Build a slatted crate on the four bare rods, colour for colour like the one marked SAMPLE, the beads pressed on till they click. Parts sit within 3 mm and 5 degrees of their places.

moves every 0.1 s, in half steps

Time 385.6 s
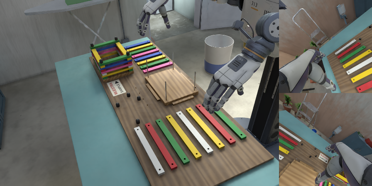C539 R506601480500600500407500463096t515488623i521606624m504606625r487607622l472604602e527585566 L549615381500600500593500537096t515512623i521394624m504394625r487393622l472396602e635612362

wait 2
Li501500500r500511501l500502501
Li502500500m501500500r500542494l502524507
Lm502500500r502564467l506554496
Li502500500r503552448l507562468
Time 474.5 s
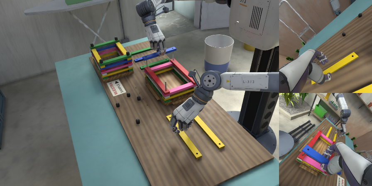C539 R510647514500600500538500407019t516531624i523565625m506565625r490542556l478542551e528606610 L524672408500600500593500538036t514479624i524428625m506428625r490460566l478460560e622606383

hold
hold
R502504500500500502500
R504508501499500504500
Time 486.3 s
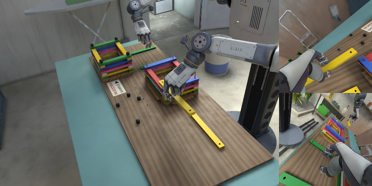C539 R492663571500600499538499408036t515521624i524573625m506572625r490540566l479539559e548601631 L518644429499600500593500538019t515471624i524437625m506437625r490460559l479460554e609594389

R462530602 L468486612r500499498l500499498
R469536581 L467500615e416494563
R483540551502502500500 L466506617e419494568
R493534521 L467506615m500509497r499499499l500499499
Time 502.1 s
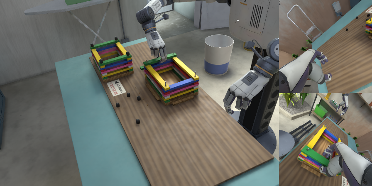C539 R510656514502600500538500408036t515521624i524573626m506573625r490542559l478540554e529609610 L568641399500600500593500537040t515481624i524426625m506426626r490460566l479461559e670594380

Rr500499504
R500492502r500500504l501500502
R499476504r500500502
R494466523r500500502
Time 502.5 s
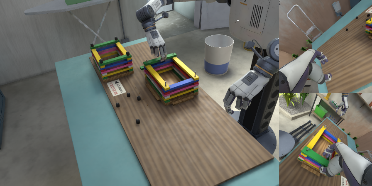C539 R510653514502600500538500408036t515521624i524573626m506573625r490541564l479540557e529608610 L568641399500600500593500537040t515481624i524426625m506426626r490460566l479461559e670594380

R489468551r500500502l500500502
R482482580500500502500r500500502
R480500596
R478526596r500499501
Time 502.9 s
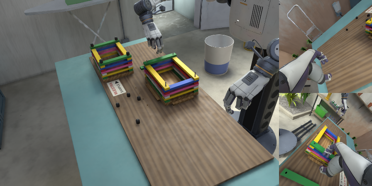C539 R507650527501600500538500408036t515521624i524573626m506573625r490541566l478540559e535605619 L569641399500600500593500537040t515481624i524426625m506426626r490460566l479461559e671594380

R481560584l501499501
R485580566
R488586555
R492576541501500502500e515500514
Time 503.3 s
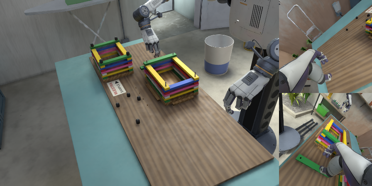C539 R504666543501600500538500408036t515521624i524573626m506573625r490540566l479539560e541605625 L568641399500600500593500537040t515481624i524426625m506426626r490460566l479461559e671594380

R494558523e503500503
R498536510
R500516502
hold
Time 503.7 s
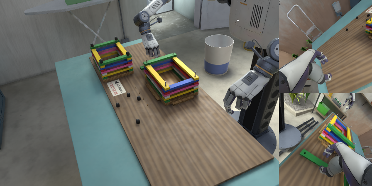C539 R503672545500600500538500408036t515521624i524573626m506573625r490540566l479539560e542605626 L568641399500600500593500537040t515481624i524426625m506426626r490460566l479461559e670594380

hold
R500510500
R500522500
R500536498
R502542499498498500500
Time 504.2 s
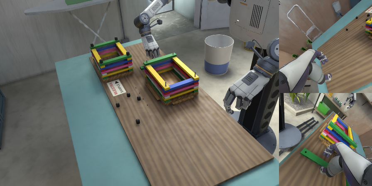C539 R503676545500600500538500408036t515521624i524573626m506573625r490540566l479539560e542606625 L569641399500600500593500537040t515481624i524426625m506426626r490460566l479461559e670594380

R502538500
R501530502500500500500t500505500i500493500m500494500
R500516500t500501500i499498500m500499500
R499506498t500508499i499495499m500496499r500500498l500500499
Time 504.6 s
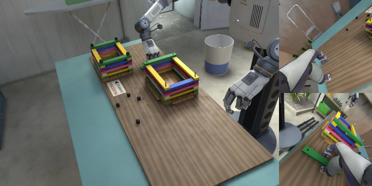C539 R504681545500600500539500408030t515524624i524570626m506569625r490540566l479539560e541608624 L569641399500600500593500537040t515481624i524426625m506426626r490460566l479461559e670594380

Rt500503501i499494500m500495500r500500499l500501500
Ri500495500m500495500
Rt500502500i500496500m500496500r500500501l500500501
R500502502t499505500i500496500m500496500
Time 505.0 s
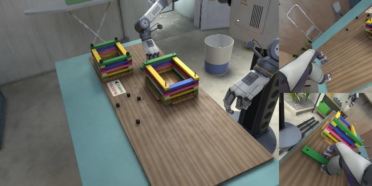C539 R503681545500600500538500408023t516527625i524565626m506565625r490540566l479539560e541608624 L569641399500600500593500537040t515481624i524426625m506426626r490460566l479461559e670594380

R500488500t500506498i500497499m500498499
R500466498t501513497i499493498m499495498r500500497l501500497
R503434488t502520493i499490496m499491496
R507410481
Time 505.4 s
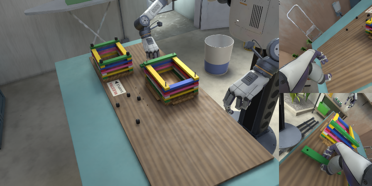C539 R503675544500600500539500408019t516529624i524563625m506564625r490540564l479539558e541607625 L568641399500600500593500537040t515481624i524426625m506426626r490460566l479461559e670594380

R511396472i499490497r500500497l501500497
R511394464i498490497
R515400450m500491496r500500497
R520414435r500500497l500500498
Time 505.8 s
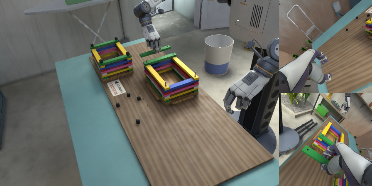C539 R506655537500600500538500408018t516530624i524564625m506564625r490540561l479539555e540604624 L569641399500600500593500537040t515481624i524426625m506426626r490460566l479461559e670594380

R529436417e459494459
R533456401r500501497l500501498e452504447
R535478393e447510433
R536492389e448514429
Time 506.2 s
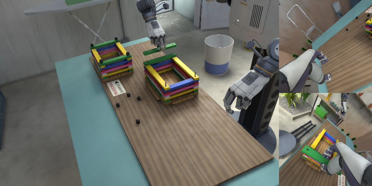C539 R511645522500600500539500408018t516530624i523564625m506564625r490540558l479540553e531604614 L569641399500600500593500537040t515481624i524426625m506426626r490460566l479461559e670594380

R536498389r500501499l500501499
R536498389
R538498392498502500500
R538498392r499501499l500501499
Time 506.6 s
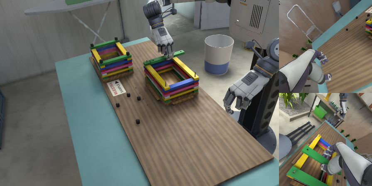C539 R519645497500600500538500408018t516530624i523564625m506564625r490541557l478541552e521607598 L568641399500600500593500537040t515481624i524426625m506426626r490460566l479461559e670594380

R538498390
R536498391e470500400
R535498395r500502499e476494399
R532500405
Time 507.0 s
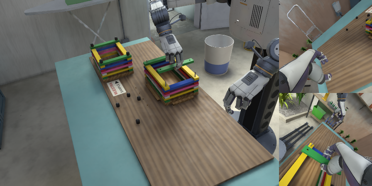C539 R527644476501600500538500407018t516530624i523564625m506564625r490542556l478542551e515608578 L568641399500600500593500537040t515481624i524426625m506426626r490460566l479461559e670594380

R523510432
R512520460
R506518483
hold
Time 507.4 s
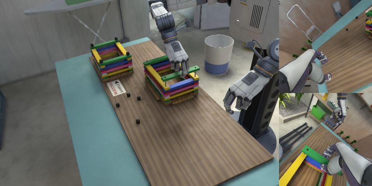C539 R530647465500600500538500407018t516530624i523564625m506564625r490543556l478542551e514609568 L568641399500600500593500537040t515481624i524426625m506426626r490460566l479461559e670594380

hold
hold
hold
R498502500498500500500
R498502501494500499500
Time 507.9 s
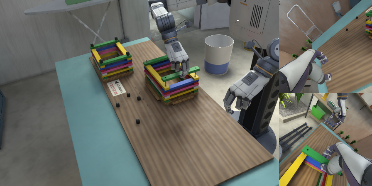C539 R530647465500600499538499407018t516530624i523564625m506564625r490543556l478542551e514609568 L569641399500600500593500537040t515481624i524426625m506426626r490460566l479461559e670594380

R500504502493500496500
R500506502493500496500
R500510500495500497500
R500514500
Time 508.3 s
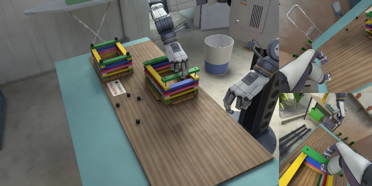C539 R530649465503600495538494408018t516530624i523564625m506564625r490543556l478542551e515612570 L568641399500600500593500537040t515481624i524426625m506426626r490460566l479461559e670594380

R500520498
R500524500
R500526500
R500526500t501514497i499492498m500493498
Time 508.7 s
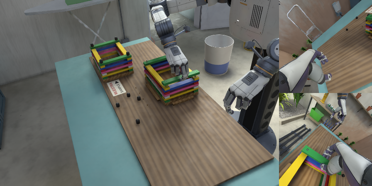C539 R530653465503600494538494408018t516530624i523564625m506564625r490543556l478542551e515614571 L569641399500600500593500537040t515481624i524426625m506426626r490460566l479461559e670594380

R500518500t500505499i500497499m500498499
R500510500t500499500i500501500m500501500
Rt500497500i500504500m500503500
Rt500495500i500505500m500505500
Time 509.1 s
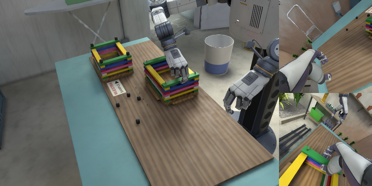C539 R530656465503600494538494408022t515528624i524565625m507565625r490543556l478542551e516615571 L569641399500600500593500537040t515481624i524426625m506426626r490460566l479461559e670594380

hold
Ri500503500m500503500r500499502l500499501
Ri500502500m500502500r500496503l500500503
R500490500t500501500i500499500m500499500r500499505l500499503
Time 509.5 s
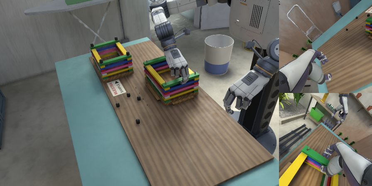C539 R530656465503600494538494408031t515524624i524570625m507570625r490542557l478541552e516615571 L568641399500600500593500537040t515481624i524426625m506426626r490460566l479461559e670594380

R498472500500502500500i500499500m500499500r500499504l501498506
R484456498500510500500r500500507
R464452497500522500500r500499505l500500503
R443460496502532500500r500500504l500500502e494466507
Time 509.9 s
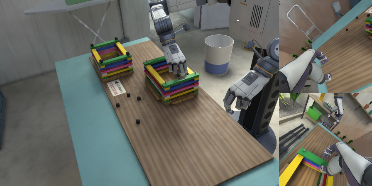C539 R527649465503600494531494405029t516525624i524569625m507569625r490540564l478540558e515612571 L569641399500600500593500537040t515481624i524426625m506426626r490460566l479461559e670594380

R435474496502538499500
R433490496502540499500r500500501
R431498497502542500500
R431500497502542500500l501500501
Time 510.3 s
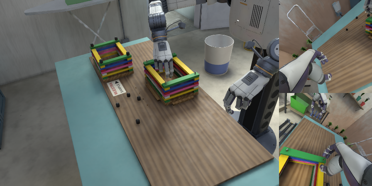C539 R514645464502600495505495400029t515525624i524569625m507569625r490540566l478539559e514608572 L568641399500600500593500537040t515481624i524426625m506426626r490460566l479461559e670594380

R431500495502542500500
R431506495502542500500
R431512495502542500500
R433520496502540500500
